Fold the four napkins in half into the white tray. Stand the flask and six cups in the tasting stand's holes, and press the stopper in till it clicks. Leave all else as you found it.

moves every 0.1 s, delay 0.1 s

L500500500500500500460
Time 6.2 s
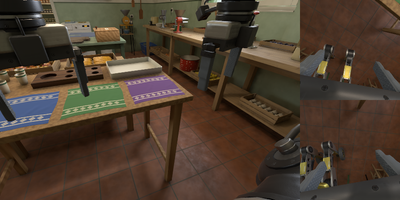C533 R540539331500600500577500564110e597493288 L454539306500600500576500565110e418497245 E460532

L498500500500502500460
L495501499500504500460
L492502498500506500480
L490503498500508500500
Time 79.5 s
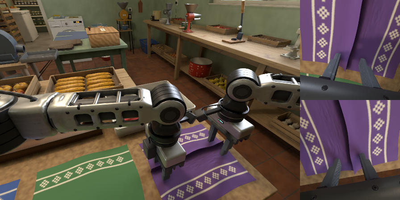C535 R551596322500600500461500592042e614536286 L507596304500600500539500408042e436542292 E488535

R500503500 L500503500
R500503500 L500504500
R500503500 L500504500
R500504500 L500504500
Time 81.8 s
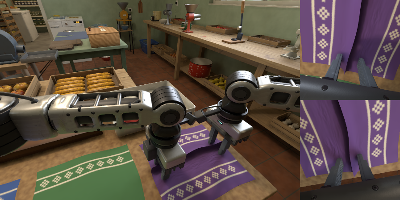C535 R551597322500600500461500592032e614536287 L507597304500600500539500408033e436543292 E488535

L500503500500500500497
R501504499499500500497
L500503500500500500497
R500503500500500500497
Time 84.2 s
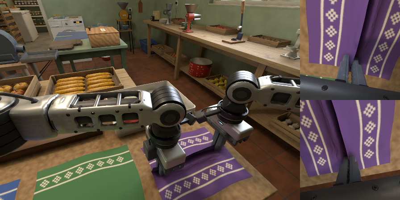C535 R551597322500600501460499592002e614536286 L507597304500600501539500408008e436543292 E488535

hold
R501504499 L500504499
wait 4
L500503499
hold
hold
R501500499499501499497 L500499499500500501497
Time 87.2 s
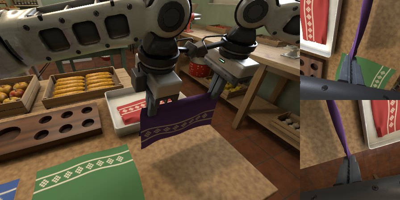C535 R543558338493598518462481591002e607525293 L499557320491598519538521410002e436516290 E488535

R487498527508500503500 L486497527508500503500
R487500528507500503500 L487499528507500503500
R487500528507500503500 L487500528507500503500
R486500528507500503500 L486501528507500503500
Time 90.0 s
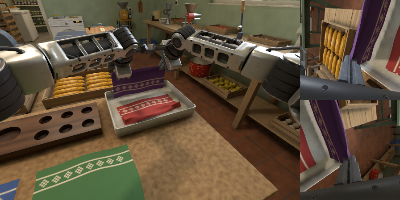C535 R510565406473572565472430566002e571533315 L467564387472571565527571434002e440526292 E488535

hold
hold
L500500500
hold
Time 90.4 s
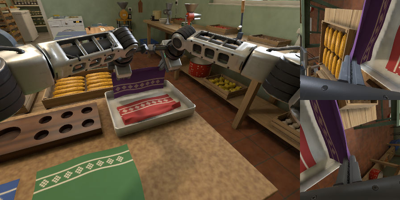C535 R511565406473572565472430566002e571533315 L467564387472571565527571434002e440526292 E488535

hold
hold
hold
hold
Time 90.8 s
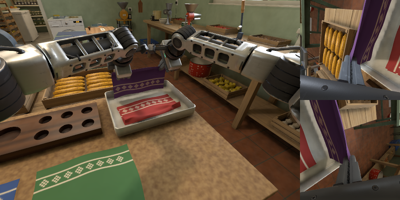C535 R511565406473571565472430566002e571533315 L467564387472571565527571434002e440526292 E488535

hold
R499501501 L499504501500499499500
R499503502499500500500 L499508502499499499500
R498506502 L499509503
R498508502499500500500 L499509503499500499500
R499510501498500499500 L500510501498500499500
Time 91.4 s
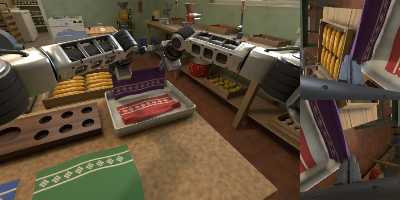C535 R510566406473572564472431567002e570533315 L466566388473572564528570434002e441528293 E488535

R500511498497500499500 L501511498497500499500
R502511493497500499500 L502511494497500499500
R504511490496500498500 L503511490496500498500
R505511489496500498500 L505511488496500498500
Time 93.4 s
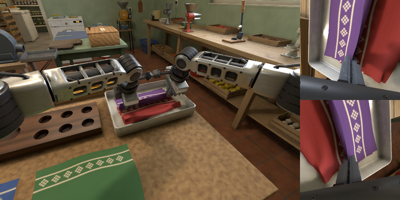C535 R519589386483590541466455583002e579539312 L475590367482589541535545418002e435536292 E488535

R502504495499500499500 L502504495498500499500
L501503498
R500501499499500500500
hold
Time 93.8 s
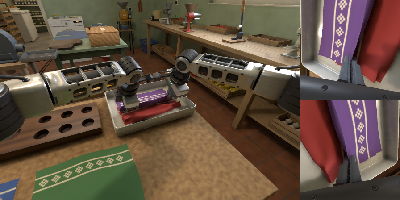C535 R519591384484591539465458583002e580540312 L476592365484591539536542417002e435537292 E488535

R500500500
R500500500500500500517 L500500500500500500517
hold
hold
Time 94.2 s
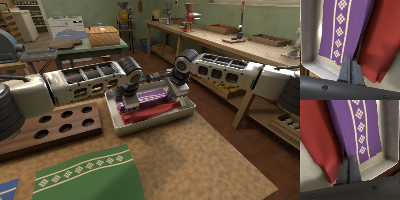C535 R519591383484591538465458584006e580540312 L476592365484591539536542417016e435537292 E488535

hold
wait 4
R501497499 L501497498500501500500
R502494496501500500500 L502493495
R503490494e508493497 L502489493
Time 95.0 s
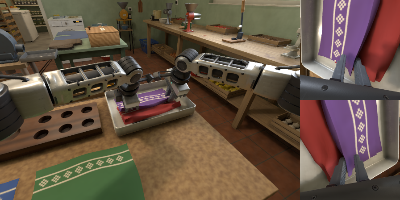C535 R520591383484591539465458584019e580540312 L476591365484591539535542416019e434537292 E488535

R504488492e507491498 L503487492
R504486491 L503486491
R504485491 L504486490
R504485491 L504485490
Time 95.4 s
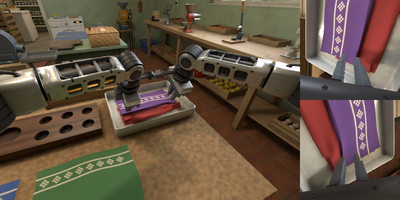C535 R521586379484590539465457583019e584538310 L477586361484591539535542416019e432534292 E488535

R504485490 L504484490
R504485489499500499500 L504486490499500500500
R505486489497500499500 L505487489498500499500
R504487489496500499500 L505487489496500499500
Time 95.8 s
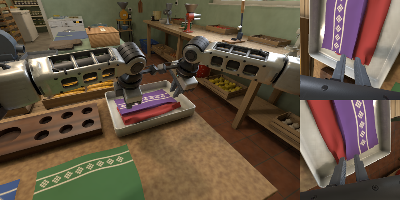C535 R523580375484591538465459584019e587535309 L479580356484591538535541416019e431531292 E488535

R504489490496500498500 L504488490495500498500
R504492491496500498500 L504492491496500498500
R503494494497500499500 L502494493497500499500
R502497497498500499500 L501497497
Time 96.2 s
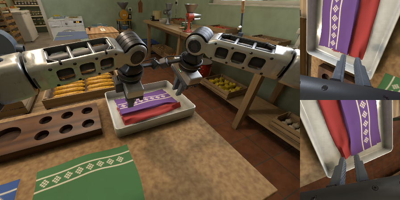C535 R525575371486593533464464586019e588533308 L481575352487594533536535414019e431529291 E488535

R500499499 L501499499
hold
R500500500 L500500500
R500500499500500500529 L499500500500500500529
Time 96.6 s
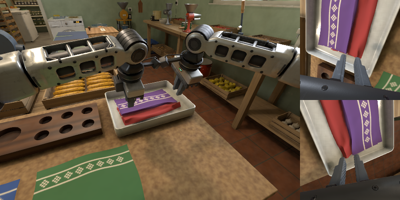C535 R525575370487594532464465587019e588532308 L481575352487594532536535413019e431528291 E488535

R496501494499500500500 L496501495499500499500
R492502488497500499500 L492502488497500499500
R487502482496500498500 L487502482496500498500
R484502477495500498500 L484502477495500498500e476498493
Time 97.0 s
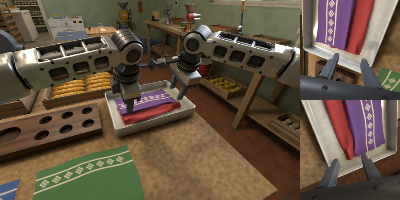C535 R523575367488595529463468587048e588532308 L479575348488595529536532412048e428529291 E488535

R481503472494500498500e491495504 L481503472494499498500
R479504468493500498500 L479504468493499497500
R476503465492499497500 L477504465492500496500
R475504463492499497500 L475504464492500497500
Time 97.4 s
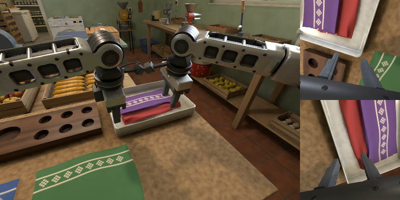C535 R514576354491597521462478590048e584530310 L470576335492597521538522410048e416528287 E488535

R476504463492500497500 L476504464492500497500
R477505463493500497500 L477505464493500497500
R478505463494500498500 L478505463494500498500
R480505462495500498500 L480505462495500499500
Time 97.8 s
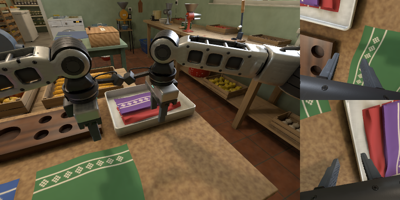C535 R504578337496599510461489591048e576530313 L460578319496599511539511408048e401531279 E488535

R482505461496500499500e485499504 L481506462496500499500
R482506461497500499500e487497503 L482506462497500499500
R482506461498500499500e484500504 L482506461497500499500e478502474
R483506461498500499500e482503504 L482506461497500499500
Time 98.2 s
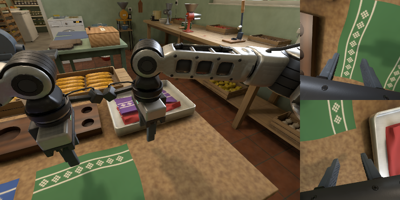C535 R496580320498600505461495592048e570529315 L452580302498600506539506408048e390533269 E488535

R483505462498500500500e480500503 L483505463497500499500
R484506463497500499500e479502503 L484506464
R486504468 L486505469498500500500
R488503473498500500500 L489504473498500499500
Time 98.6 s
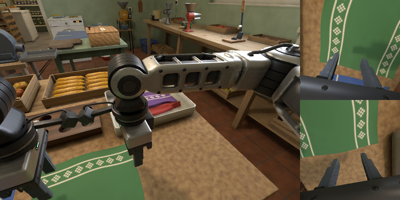C535 R489582304499600502461498592048e561530316 L445582286499600503539503408048e381535256 E488535

R491504479 L491504479
R493502484499500500500 L492502484498500500500
R496501491 L496501491
hold
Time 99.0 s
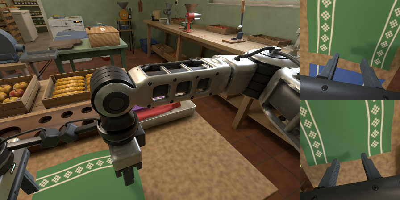C535 R485584295499600500461499592048e555531317 L441584278500600500539500408048e376535247 E488535

hold
R500505501 L500504501
R500510500 L500509501
R500513500 L500513500
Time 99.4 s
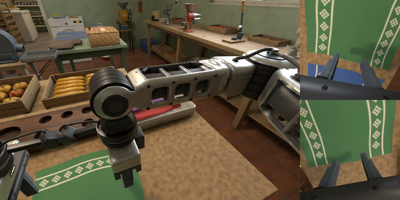C535 R485585295499600500461500592048e554532317 L441585278500600500539500408048e376536247 E488535

R500515500 L500515500
R500516501499500499500 L500516500
R500516500 L500515500
R500514500 L499513500
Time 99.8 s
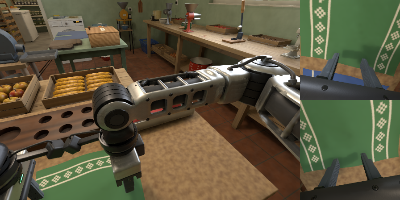C535 R485592295500600499461501592048e554536317 L441592278500600500539500408048e376539246 E488535

R500511500 L500510500
R500506500 L500506500
L500502500
hold
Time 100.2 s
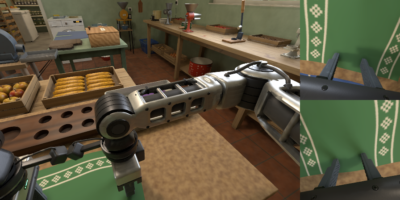C535 R485596295500600499461501592048e554538317 L441595278500600500539500408048e376541246 E488535

hold
R500501500 L500501500
R500502500 L500502500
R500503500 L500503500
R500504500 L500503500
R500505500 L500503500
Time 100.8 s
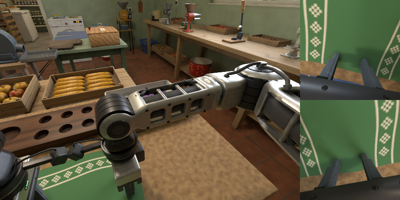C535 R485596295500600499461501592048e554539317 L441596278500600500539500408048e376541246 E488535

hold
R500504500
hold
hold
R500503500 L500502500
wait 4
R500503500500500500497 L500502500500500500497
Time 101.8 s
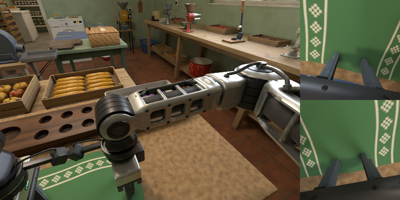C535 R485596295500600500461500592048e554539317 L441596278500600500539500408048e376541246 E488535

hold
L500502500500500500497
R500503500499500500508
L500502501500500500497
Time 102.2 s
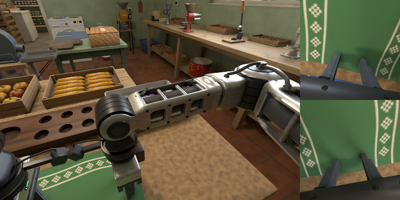C535 R485596295500600500461500592046e554539317 L441596278500600500539500408043e376541246 E488535

R500503500500500500497
L500502501500500500497
R500504500499499500497
L500502500500500500497
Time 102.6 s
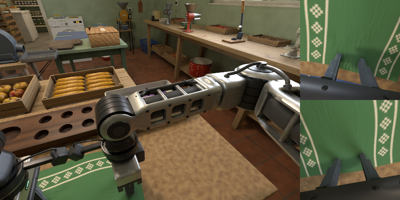C535 R485596295500600500461500592041e554539317 L441596278500600500539500408038e376541246 E488535

R500504500500500500497
L500503500500500499497
R501503499500500499497
L500502500500500500497
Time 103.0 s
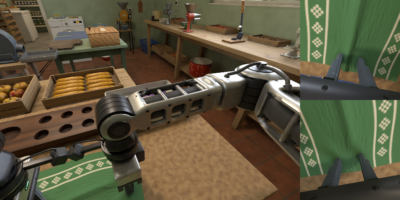C535 R485596295500600500461500592036e554539317 L441596278500600500539500408033e376541246 E488535

R500504500499500500497
L500502500500500500497
R500504500500500500497
L500503501500500500497
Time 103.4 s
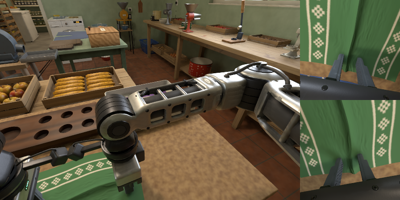C535 R485596295500600500461500592031e554539317 L441596278500600500539500408028e376541246 E488535

R501504500499500500497
L499503501500500500497
R500504500500500499497
R500504500500500499500 L500503500500500500497
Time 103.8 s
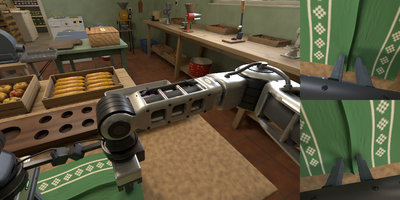C535 R485596296500600500461500592027e554539317 L441596278500600500539500408024e376541246 E488535

R501504499500500500497
L500503500500500500497
R500504500499500500497
L499502501500500500497
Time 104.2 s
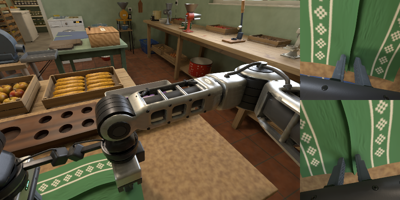C535 R485596295500600500461500592022e554539317 L441596278500600500539500408019e376541246 E488535

R500504500500500499497
L500503501500499500497
R501504500500500500497
L500503500500500500497
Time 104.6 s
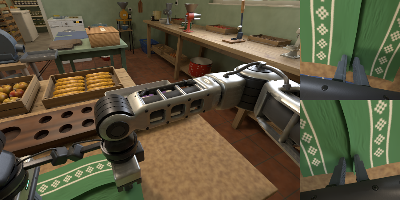C535 R485596295500600500461500592017e553539317 L441596278500600500539500408014e376541246 E488535

R500504500499500500497
L500502500500500500497
R500504500500500500497
L500503500500500500497
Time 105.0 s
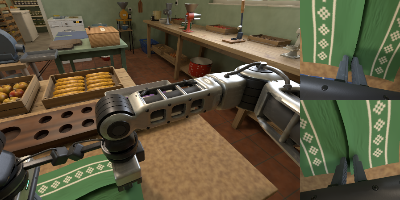C535 R485596295500600500461500592013e554539317 L441596278500600500539500408009e376541246 E488535

R501504500500500499497
L500503499500500499497
R501504500499500500497
L500502499499500500500
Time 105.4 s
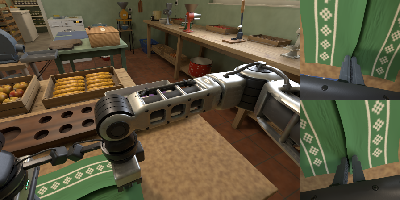C535 R485596296500600500461500592007e554539317 L441596278500600501539501408002e376541246 E488535

R501504499500500500497
L500503499
L500503499500500500508
R501504499499500499500
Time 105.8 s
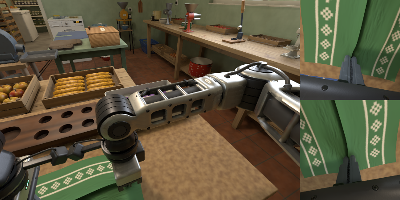C535 R485596296499600500461499592002e554539317 L441596278500600501539501408002e376541246 E488535

L500502499499500500500
hold
hold
L500503499
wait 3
R501505499
L500502499
R501504499
hold
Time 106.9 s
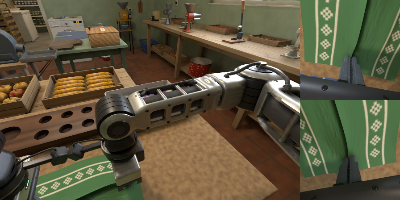C535 R485596296500600500461500592002e554539317 L441596278500600501539501408002e376541246 E488535

hold
R501500499500501500497 L500498499499501500504
R501495499500502500500 L500494498499502500500
R501490499 L500489499
R500487500500500500504 L500486500
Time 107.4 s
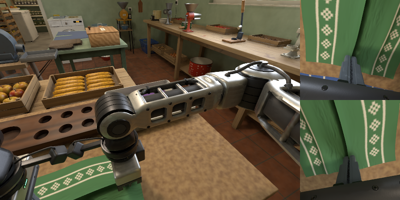C535 R485595295500600500462500593002e554538317 L441594277500600500538500407002e376541246 E488535

R500485500500500499500 L500484500
R500483500 L500483500
R500481500 L500482500
R500479501 L500480500
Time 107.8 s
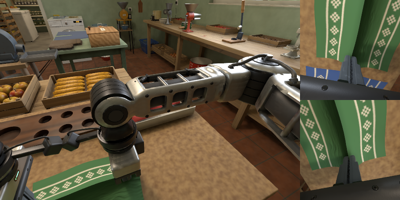C535 R485588295501600500462500593002e554535317 L441587277500600500538500407002e376538246 E488535

R500478500 L500477500
R500476500500499500500 L500476499
R500474501 L500474500500499500500
R500472502 L501473501
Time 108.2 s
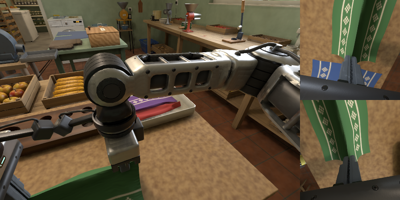C535 R485577295500600500462500592002e553530317 L441577277500600500538500407002e376534247 E488535

R501472504 L502473503
R503473507502500501500 L503473506501500501500
R505475511503500501500 L505474511503500501500e507484511
R506477515504499501500 L506476515504500501500
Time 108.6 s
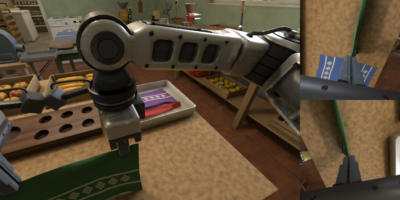C535 R486565298499600502462498592002e554524316 L442564279499600501538501408002e378529250 E488535

R508479520505500502500e515483496 L508479520505499502500e511483515
R510481523506500503500e520477493 L510482523505500503500e512478515
R511483525506500503500e519482494 L511484525506500503500e514481515
R510485526506500502500e517491495 L510485526507500502500e513482513
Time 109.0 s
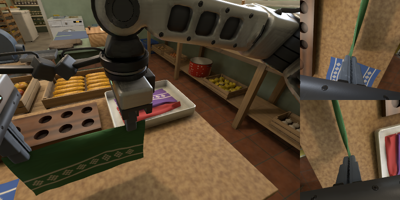C535 R489556307496599509461490592002e560516314 L446555288496600508538509408002e382520257 E488535

R510489528506500502500 L510488528507500502500e514481511
R511491528506500502500 L510491528506500502500e515485512
R511494529506500503500 L511494529506500502500
R510497530506500502500 L510497530506500503500
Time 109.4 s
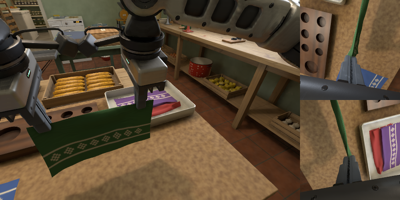C535 R494551319493598518462481590002e567514312 L450550300493598517538519409002e389513262 E488535

R510499531506500502500 L510499531506500503500
R510500531506500502500 L510500531506500502500
R511500531505500502500 L510500531506500502500
R510500531505500502500 L510500531506500502500
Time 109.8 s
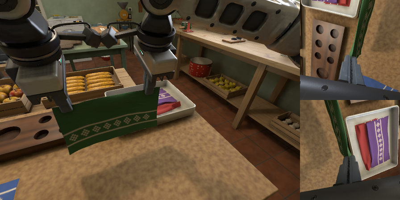C535 R498550332489596526463472588002e573516312 L455550314489596526537528411002e396511269 E488535

R511500532506500503500 L511501531506500502500
R510500531506500503500 L511501531505500502500
R511500531506500502500 L510500531505500502500e518497512
R510500531506500502500 L510500531506500502500e517496510
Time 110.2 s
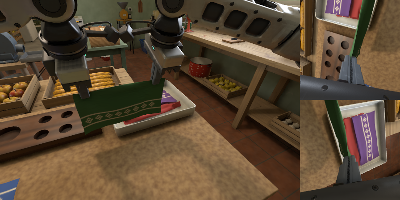C535 R503550346486593533464464586002e578519311 L459550328486593533536536414002e403511276 E488535

R510500531506500502500 L511500531506500502500
R510500531505500502500 L511500531506500502500
R511500531505501502500 L510500531506500502500
R511500531506501503500 L510500531506501503500
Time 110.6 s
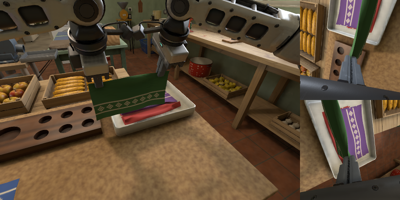C535 R507551360483590541465456583002e580521310 L464550342483590541535544417002e412511281 E488535

R510500531506500503500 L510500531506501503500
R510500532506500502500 L510500531506500502500
R509500531506500502500 L509501531506500502500
R509501530506500502500 L509501531506500502500
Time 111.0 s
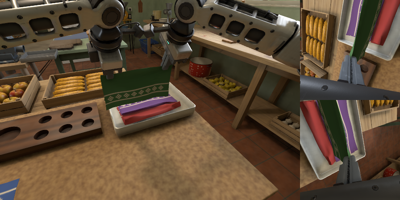C535 R512551374480585548467448579002e582524310 L468550355480585548533552421002e421512285 E488535

R507503529505500502500 L507503529505500502500
R504505527505500502500 L504505527505500502500
R501507525505500502500 L501507525505500502500
R500508523504500502500 L499507523504500501500
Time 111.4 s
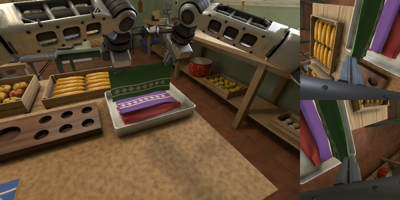C535 R514552386477581554468441574002e580526311 L470552368477581554531559425002e430514289 E488535

R498508521503500501500 L498508521503500501500
R497509519503500501500 L497509519503500501500
R497509517503500501500 L497509517503500501500
R496508515503500501500 L496508515503500501500
